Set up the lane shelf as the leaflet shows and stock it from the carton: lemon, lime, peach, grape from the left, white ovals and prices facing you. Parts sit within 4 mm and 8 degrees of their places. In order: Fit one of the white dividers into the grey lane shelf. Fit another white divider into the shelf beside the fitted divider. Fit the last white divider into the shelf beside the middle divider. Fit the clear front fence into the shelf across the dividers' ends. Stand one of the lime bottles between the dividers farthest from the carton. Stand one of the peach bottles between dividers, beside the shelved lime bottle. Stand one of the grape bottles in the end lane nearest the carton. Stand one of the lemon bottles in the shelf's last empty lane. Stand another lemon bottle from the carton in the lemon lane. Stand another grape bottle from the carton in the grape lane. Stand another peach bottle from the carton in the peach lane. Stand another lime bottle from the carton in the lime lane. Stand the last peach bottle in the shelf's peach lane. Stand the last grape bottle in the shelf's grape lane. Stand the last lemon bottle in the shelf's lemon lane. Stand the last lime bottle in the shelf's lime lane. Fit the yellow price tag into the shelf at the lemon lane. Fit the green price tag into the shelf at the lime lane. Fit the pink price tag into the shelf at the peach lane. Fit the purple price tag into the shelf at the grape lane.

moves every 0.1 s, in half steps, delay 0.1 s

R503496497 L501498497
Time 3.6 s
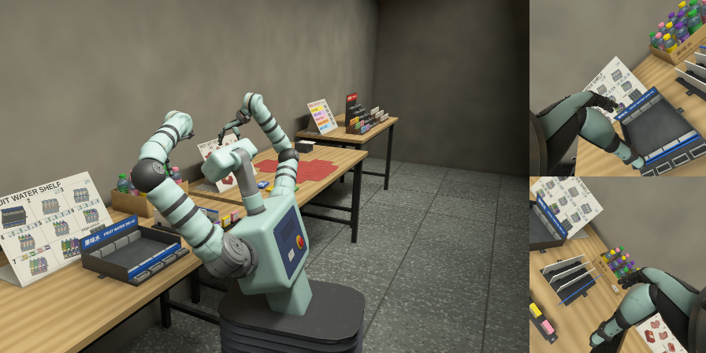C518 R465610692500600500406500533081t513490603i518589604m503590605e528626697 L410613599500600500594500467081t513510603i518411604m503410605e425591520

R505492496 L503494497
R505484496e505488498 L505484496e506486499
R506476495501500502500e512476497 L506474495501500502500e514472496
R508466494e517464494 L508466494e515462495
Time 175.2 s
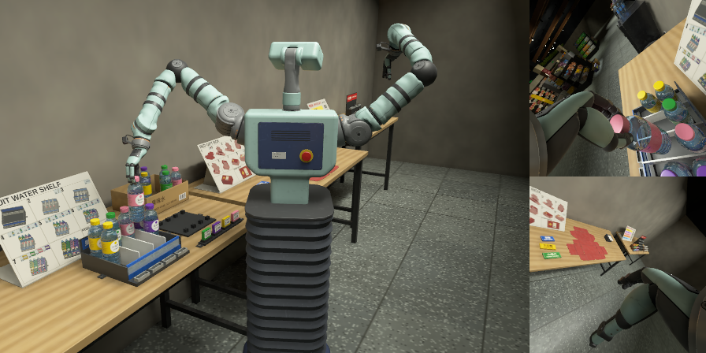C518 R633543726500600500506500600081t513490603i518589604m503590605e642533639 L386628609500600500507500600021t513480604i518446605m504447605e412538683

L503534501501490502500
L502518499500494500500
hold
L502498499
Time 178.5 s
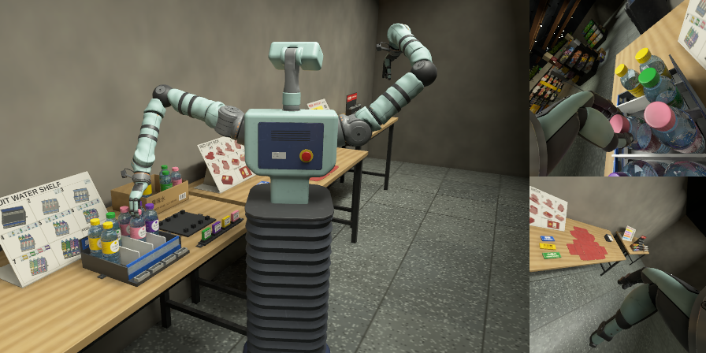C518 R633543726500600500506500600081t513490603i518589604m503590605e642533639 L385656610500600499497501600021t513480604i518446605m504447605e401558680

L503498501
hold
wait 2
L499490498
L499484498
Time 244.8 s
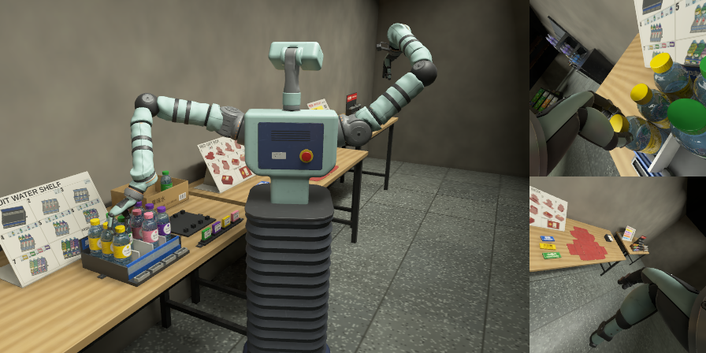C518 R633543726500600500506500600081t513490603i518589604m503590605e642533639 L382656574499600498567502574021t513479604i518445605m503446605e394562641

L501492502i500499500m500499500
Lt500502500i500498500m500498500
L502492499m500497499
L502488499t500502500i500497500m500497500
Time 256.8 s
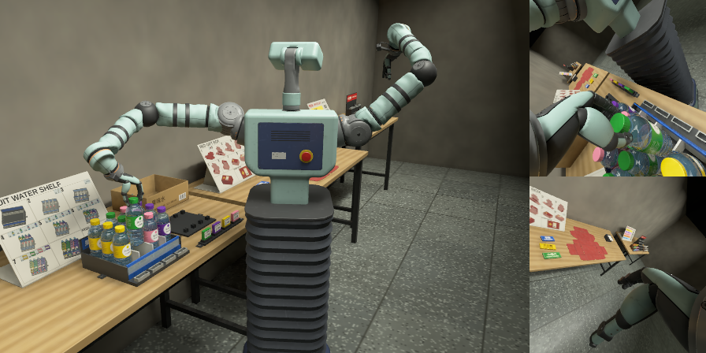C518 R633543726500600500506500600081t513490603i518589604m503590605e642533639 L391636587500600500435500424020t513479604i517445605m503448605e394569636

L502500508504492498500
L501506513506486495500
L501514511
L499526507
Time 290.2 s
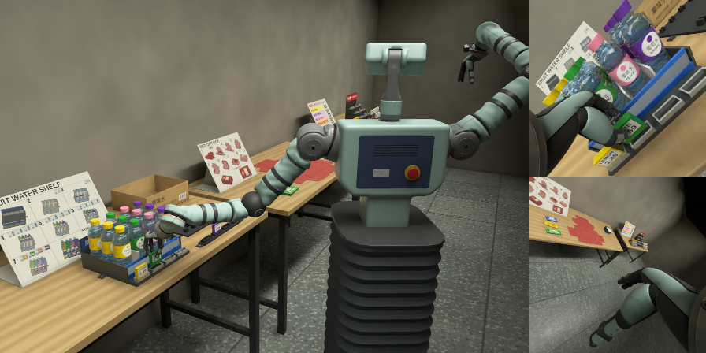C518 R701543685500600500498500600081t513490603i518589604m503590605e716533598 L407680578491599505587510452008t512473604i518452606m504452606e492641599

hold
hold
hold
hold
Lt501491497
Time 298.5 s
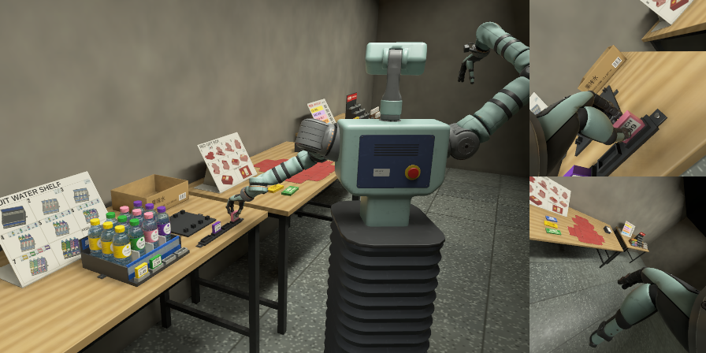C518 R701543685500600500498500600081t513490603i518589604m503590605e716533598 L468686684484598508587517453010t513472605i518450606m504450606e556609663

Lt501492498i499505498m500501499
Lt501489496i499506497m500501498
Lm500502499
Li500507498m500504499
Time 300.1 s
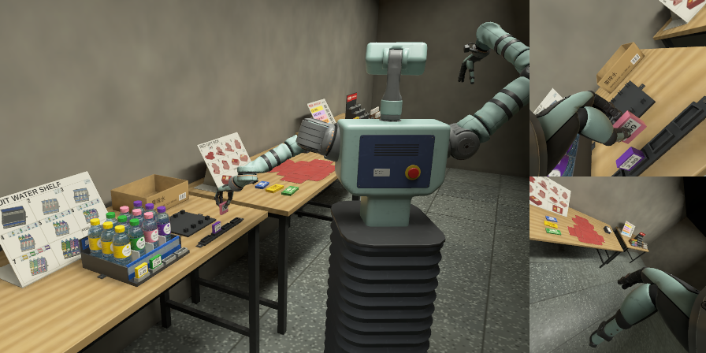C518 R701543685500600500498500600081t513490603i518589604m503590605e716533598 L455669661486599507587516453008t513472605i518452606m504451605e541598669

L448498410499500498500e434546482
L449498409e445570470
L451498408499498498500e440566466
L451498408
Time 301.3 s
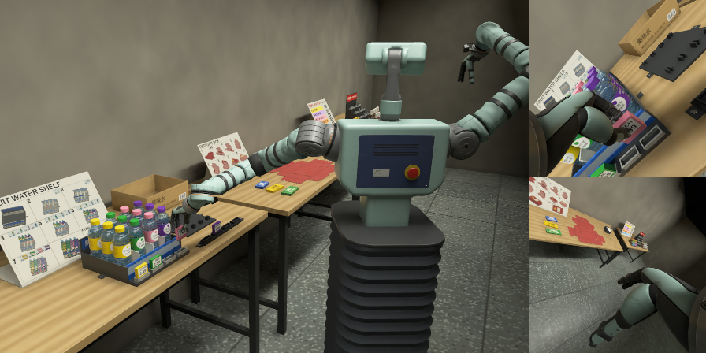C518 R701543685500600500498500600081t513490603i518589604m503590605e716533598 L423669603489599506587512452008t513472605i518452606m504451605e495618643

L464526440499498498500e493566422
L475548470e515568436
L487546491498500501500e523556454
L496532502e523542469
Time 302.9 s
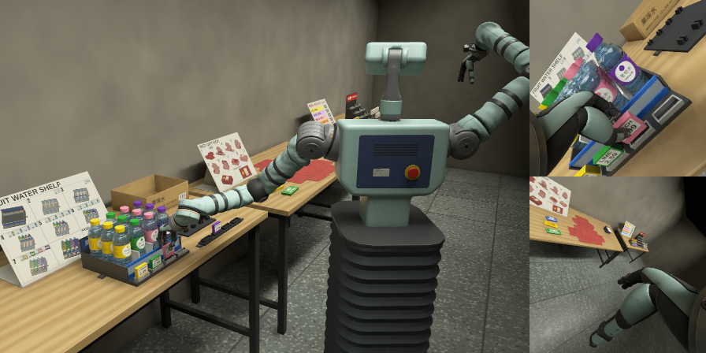C518 R701543685500600500498500600081t513490603i518589604m503590605e716533598 L416680593490599505587511452008t513472605i518452606m504451605e495636622

hold
hold
L502496499
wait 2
L500504500503498501500
L499508498503498503500e512516488
L499508498502498504500e515522484
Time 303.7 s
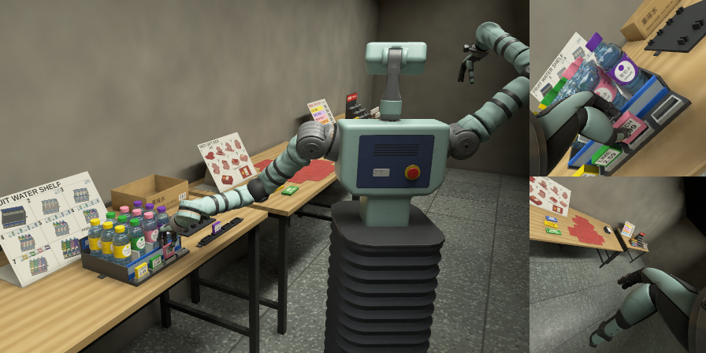C518 R701543685500600500498500600081t513490603i518589604m503590605e716533598 L416681593489599506588512453008t513472605i518452606m504451605e496638621

L501508497e512518488
L502510499e511514486
L500512500e512514483
L500512500e510514484
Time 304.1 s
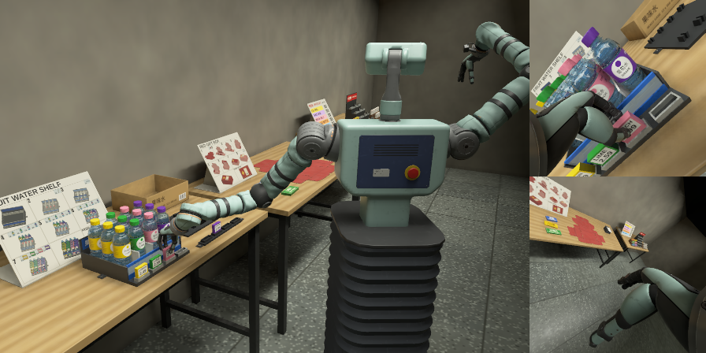C518 R701543685500600500498500600081t513490603i518589604m503590605e716533598 L415683593488599506588513454008t513472605i518452606m504451605e498640618

L502506499e509512487
L502502499e506508493
hold
hold
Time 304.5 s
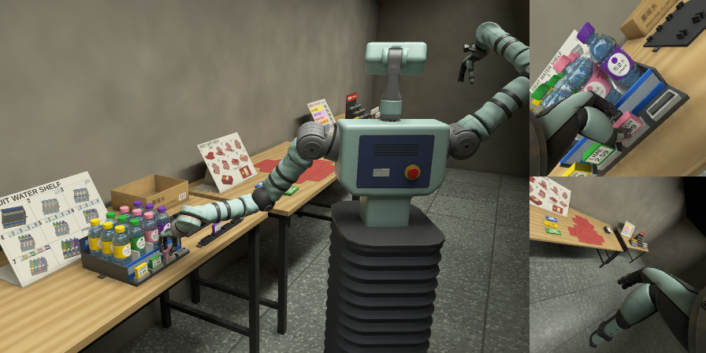C518 R701543685500600500498500600081t513490603i518589604m503590605e716533598 L416685593488599506588513454008t513471604i518451606m504451605e500643616

hold
Lt502493498i499505498m500503499
L502498499t501498500i500502500m500501500
L504498498t500501500i500499500m500499500
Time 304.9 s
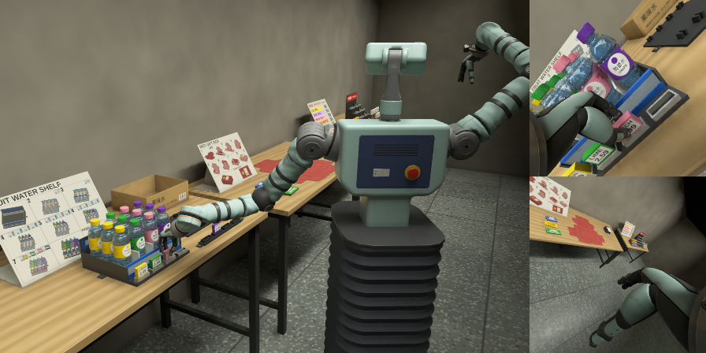C518 R701543685500600500498500600081t513490603i518589604m503590605e716533598 L416685593488599506588513454009t513472605i518451606m503451606e500643616

L504496498t500501500i500499500m500498500
L503494497t500502500i500498500m500498500
L501492497t500502500i500497500m500497500
L502480499t500505500i500493500m500495500
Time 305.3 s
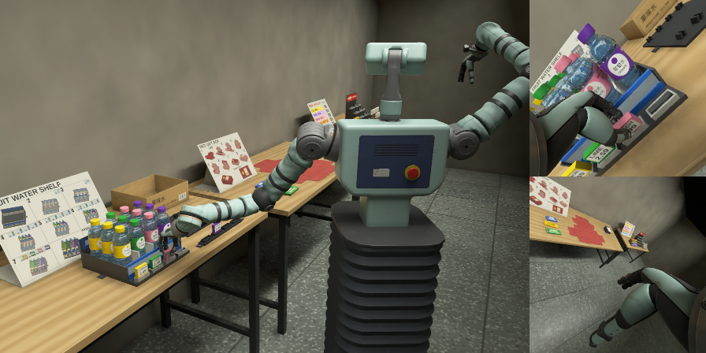C518 R701543685500600500498500600081t513490603i518589604m503590605e716533598 L416684592488599506588513454013t513474605i518449606m503448606e501643616

L503468503t500506499i500492499m500493499
L510458517
L522454538t500503500m500497500
L536466560501502502500
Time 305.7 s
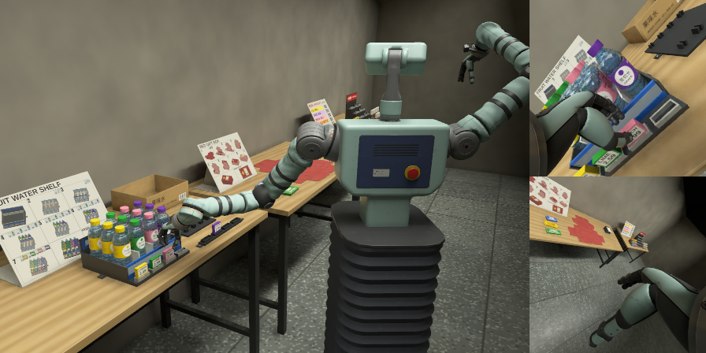C518 R701543685500600500498500600081t513490603i518589604m503590605e716533598 L419676597488599506588513454026t513479604i518441605m503442605e502641622

L547482578e549490568
L552492584
L553496586
L550498585503500501500i500501500
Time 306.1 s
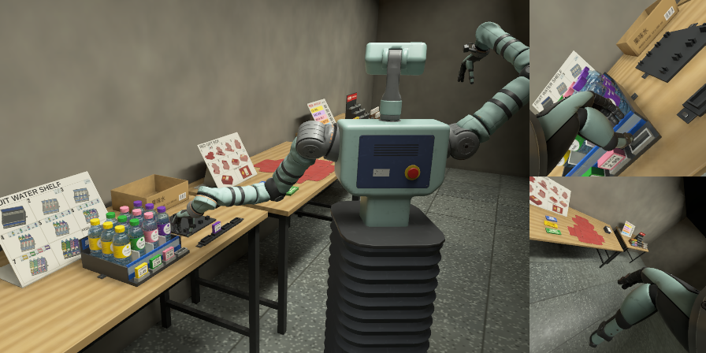C518 R701543685500600500498500600081t513490603i518589604m503590605e716533598 L430674615487599506587514454027t512480605i518441605m503441605e515639637

L550498585
L550498585e573482544
L550498585501502502500e573480539
L549500583e574480532
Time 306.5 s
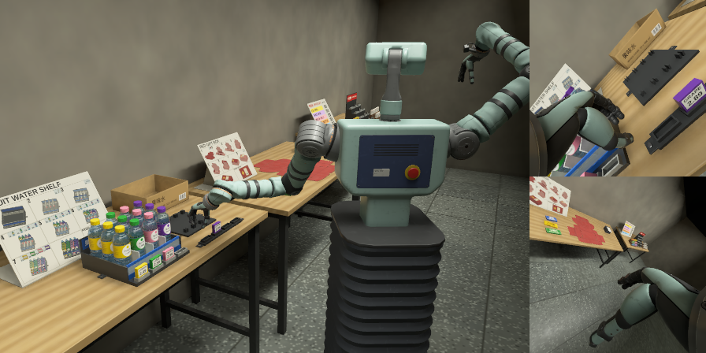C518 R701543685500600500498500600081t513490603i518589604m503590605e716533598 L441674634486599507587516453026t512480605i518442605m503441605e532636646

L548502581e570478527
L545506574503502501500e560468530
L537510562e544460535
L525518539e525468526
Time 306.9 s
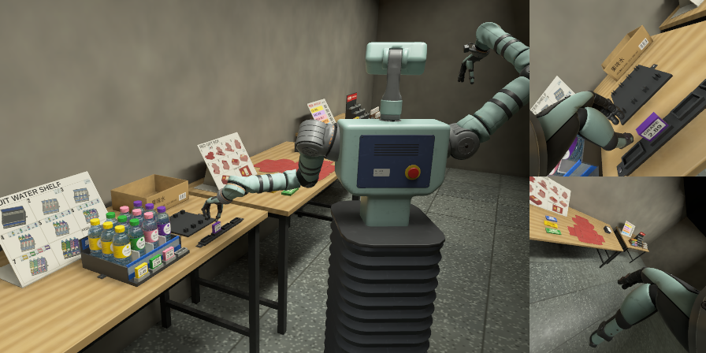C518 R701543685500600500498500600081t513490603i518589604m503590605e716533598 L450676651485598508586518453026t512480605i518442605m503441605e545629653

L511522519500500500500e509480516
L502514505e501490506
hold
hold
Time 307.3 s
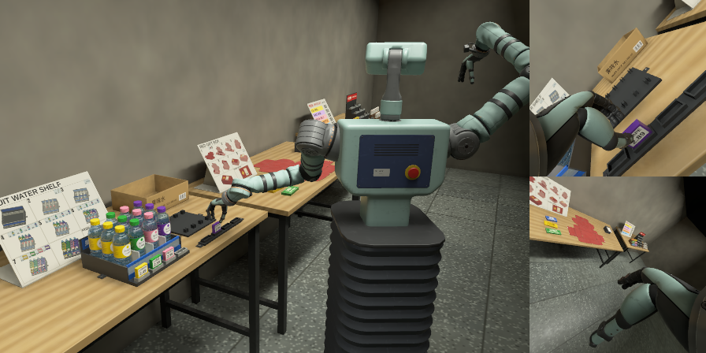C518 R701543685500600500498500600081t513490603i518589604m503590605e716533598 L452679654484598508586518453026t512480605i518442605m503441605e546627655

hold
hold
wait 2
L497498497
hold
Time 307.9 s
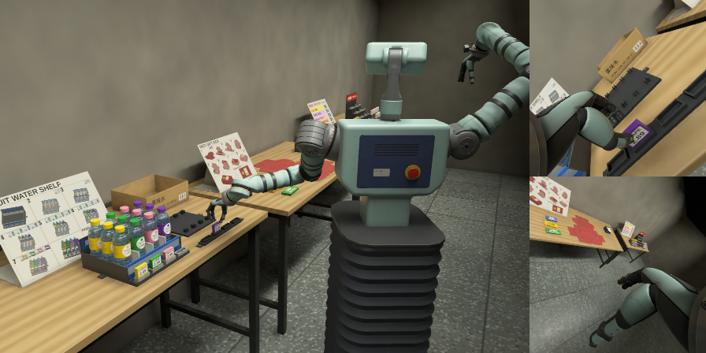C518 R701543685500600500498500600081t513490603i518589604m503590605e716533598 L452679654485598508586518453026t512480605i518442605m503441605e546627655

hold
hold
L497520497t500494500i500505500m500505500e495504498
L497538497e492510493
L497532497t500494500i500505500m500505500
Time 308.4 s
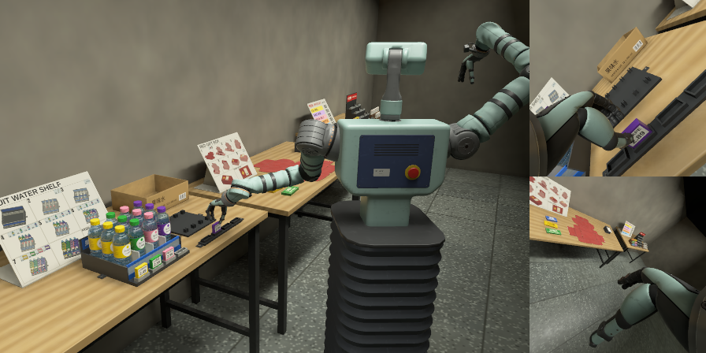C518 R701543685500600500498500600081t513490603i518589604m503590605e716533598 L452682653485598508586518453022t513478605i518444605m503444606e545628654

L497516499t500495500i500505500m500506500
Lt500495500i500505500m500505500
Lt500495500i500505500m500506500
Lt500499500i500505500m500506500
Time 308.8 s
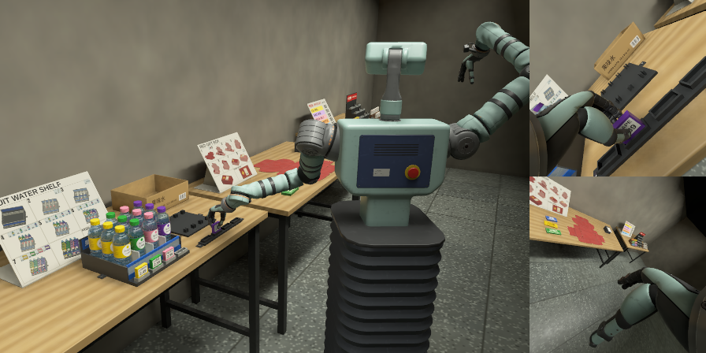C518 R701543685500600500498500600081t513490603i518589604m503590605e716533598 L451686653485598508586517453010t513473605i518450606m503450606e545629653

L499498498t500496498i499502499m500501499
Lt501491497i499504498m500501498
Lt501488496m500501498
Li500505498m500503499
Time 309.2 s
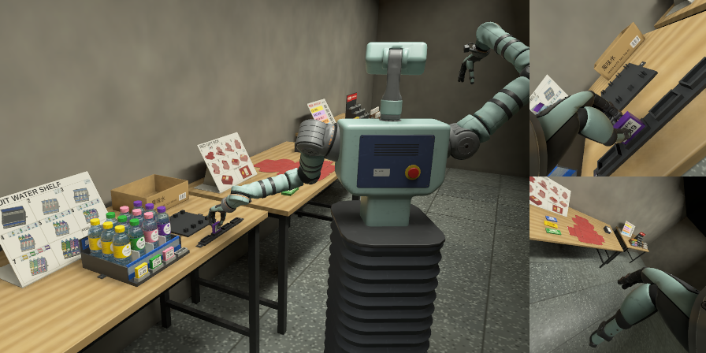C518 R701543685500600500498500600081t513490603i518589604m503590605e716533598 L451686653485598508586518453009t513472605i518451605m503451605e545629653

hold
Lt501491498
hold
L499494498
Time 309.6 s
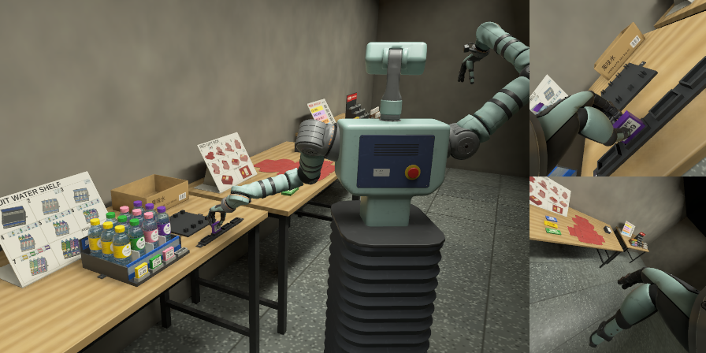C518 R701543685500600500498500600081t513490603i518589604m503590605e716533598 L451686653485598508586518453008t513471605i518451605m503451606e545629653

L499478498
L498456496
L497432493499500498500
L491420484e482456532
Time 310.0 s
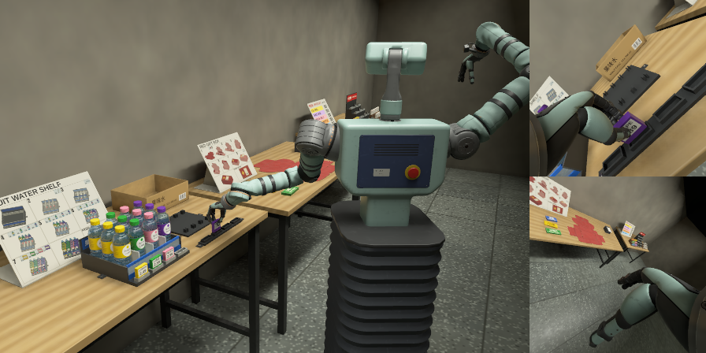C518 R701543685500600500498500600081t513490603i518589604m503590605e716533598 L451679653485598508586517453008t513471605i518451605m503451606e545625656

L471442452499500498500e452474520
L454472420498500496500
L446490406
L442496403498500496500
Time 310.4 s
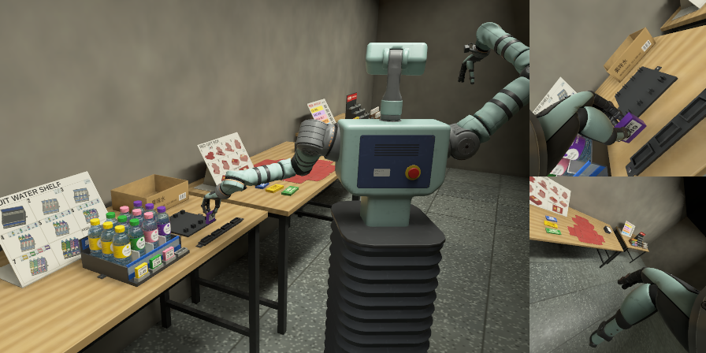C518 R701543685500600500498500600081t513490603i518589604m503590605e716533598 L445669641486599507587515452008t513471605i518451605m503451606e530624657

L442498403e406512464
L445498404499498498500e408510458
L447496403499498498500e413510450
L449502409499500498500e421512442
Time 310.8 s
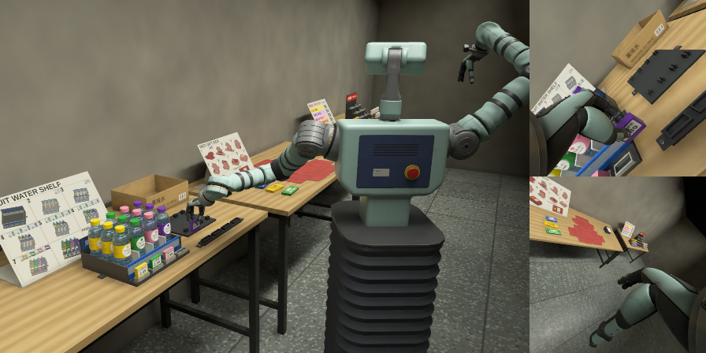C518 R701543685500600500498500600081t513490603i518589604m503590605e716533598 L432669620488599507587513453008t513471605i518451605m503451606e510626647

L458524433499500498500
L469546461497500497500
L482546484
L493534499e508526479
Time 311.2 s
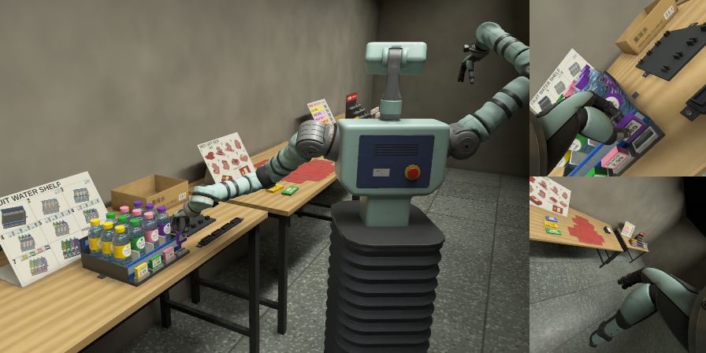C518 R701543685500600500498500600081t513490603i518589604m503590605e716533598 L424676607491599505587511452008t513471605i518451605m503451606e502631636

L499516503e510520489
L503504501500500500500
L502498499
hold
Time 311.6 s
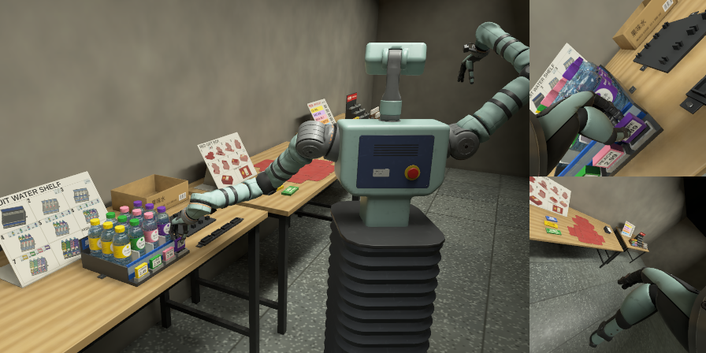C518 R701543685500600500498500600081t513490603i518589604m503590605e716533599 L423680608491599505587510452008t513471605i518451605m503451606e503634635

hold
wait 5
L502496499
hold
Lt500491497m501504498
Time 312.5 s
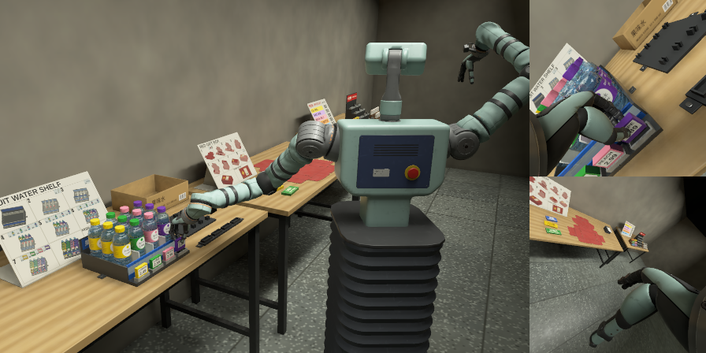C518 R701543685500600500498500600081t513490603i518589604m503590605e716533598 L423680608491599505587511452008t513471605i518451605m503451606e504634635

hold
hold
L499498498498500496500
L499498498497500493500
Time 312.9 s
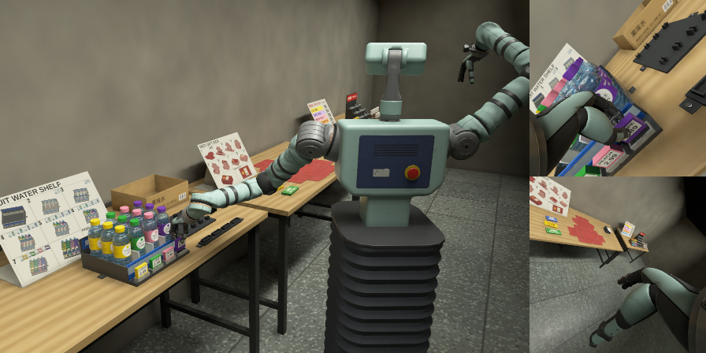C518 R701543685500600500498500600081t513490603i518589604m503590605e716533598 L423680608492600504587509452008t512471605i518451605m504451605e503634635

L500498500496500491500
L500498500498500492500
L500502500500500496500
L501506497499500498500
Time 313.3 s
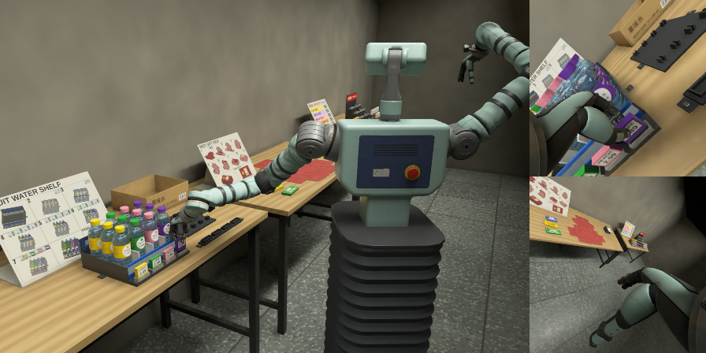C518 R701543685500600500498500600081t513490603i518589604m503590605e716533598 L423681608497600503588504452008t512471605i518451605m504451605e502633635

L501510497
L502512499
L502510499
L500506500
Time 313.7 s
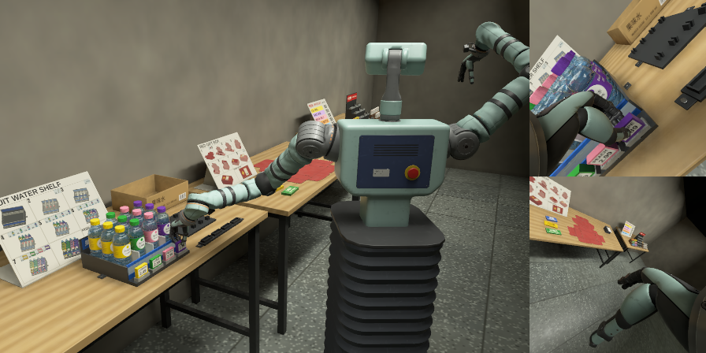C518 R701543685500600500498500600081t513490603i518589604m503590605e716533598 L423683608498600502588503452008t512471605i518451605m504451605e503634634

L499502498
hold
hold
L502498499t501493498i500503499m500503499
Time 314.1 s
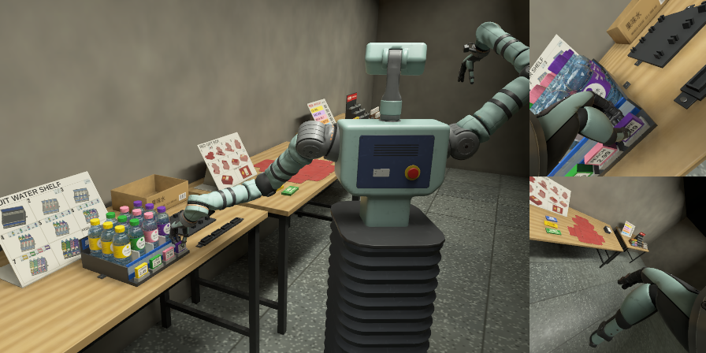C518 R701543685500600500498500600081t513490603i518589604m503590605e716533598 L423684608497600502588503452008t512471605i518451605m504451605e503635633

Lt500498500i500501500m500501500
L501498497t500501500i500499500m500499500
L503496497t500501500i500499500m500499500
L503494497t500502500i500498500m500498500
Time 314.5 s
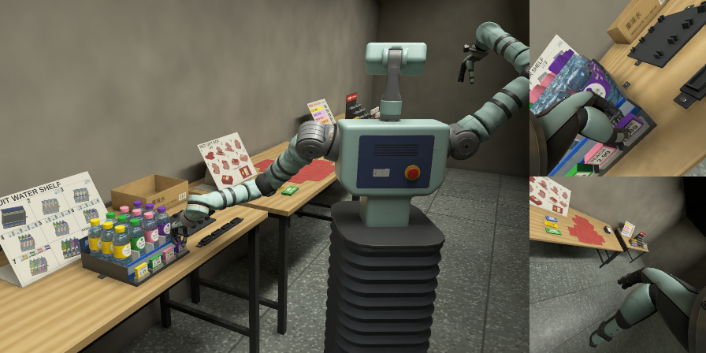C518 R701543685500600500498500600081t513490603i518589604m503590605e716533598 L424684607497600502588503452011t513473605i518450605m504450606e503635633

L502492499t500502500i500497500m500497500
L502480499t500505500i500494500m500494500
L501466497t500509500i500491500m500491500
L505446496t500507500
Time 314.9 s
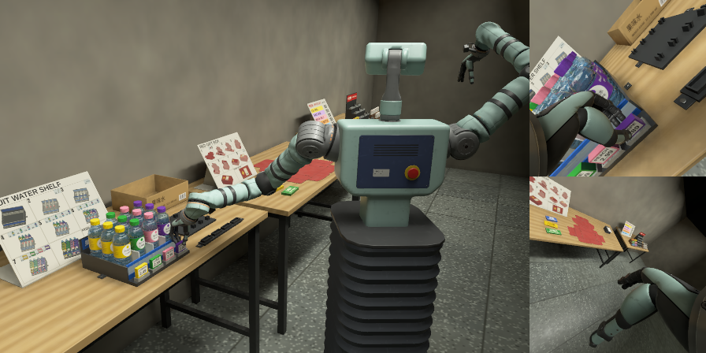C518 R701543685500600500498500600081t513490603i518589604m503590605e716533598 L424680607497600502588504452021t512478605i518444605m504444606e502633635

L510428493
L526416486e483452534
L540414477
L549414473
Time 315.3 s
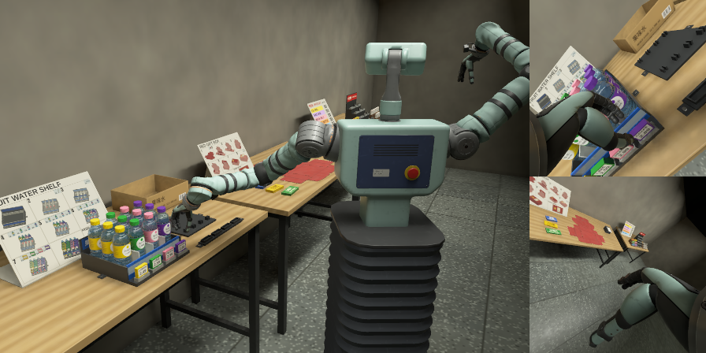C518 R701543685500600500498500600081t513490603i518589604m503590605e716533598 L429663604497600502588504452030t512482605i518440605m504439606e499624642

L550418470
L543434474
L533452481
L517472490
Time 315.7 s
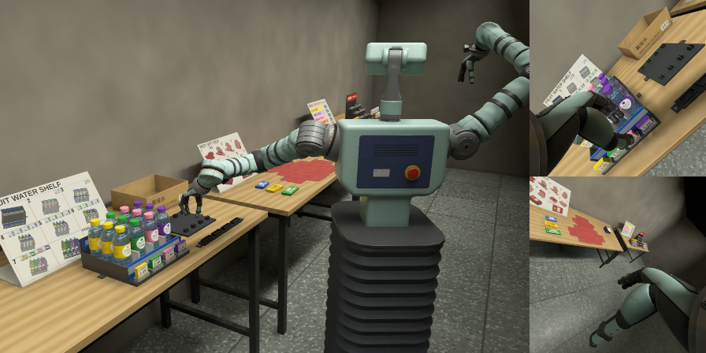C518 R701543685500600500498500600081t513490603i518589604m503590605e716533598 L439649599497600502588504452030t512482605i518439605m504439606e495614646

hold
hold
hold
hold
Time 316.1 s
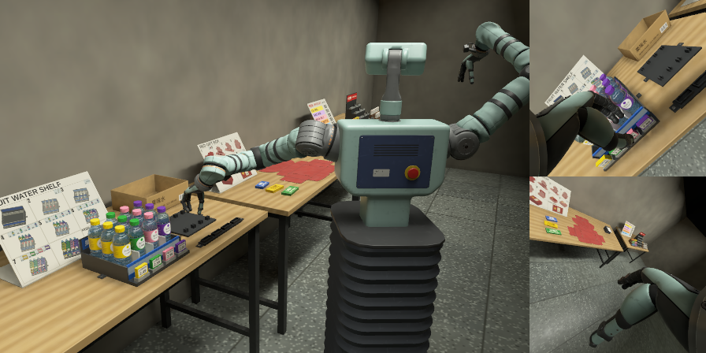C518 R701543685500600500498500600081t513490603i518589604m503590605e716533598 L439648599497600502588503452030t512482605i518439605m504439606e495613646

hold
L501496497
hold
hold
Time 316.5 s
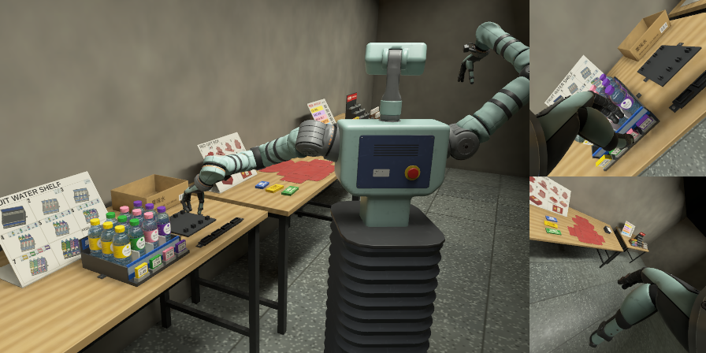C518 R701543685500600500498500600081t513490603i518589604m503590605e716533598 L440648599497600502588503452030t512482605i518439605m504439606e495612646

hold
hold
hold
hold
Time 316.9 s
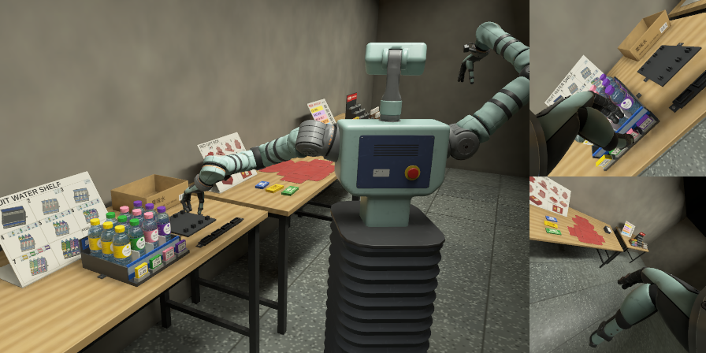C518 R701543685500600500498500600081t513490603i518589604m503590605e716533598 L440648599497600502588503452030t512482605i518439605m504439606e495612646

done
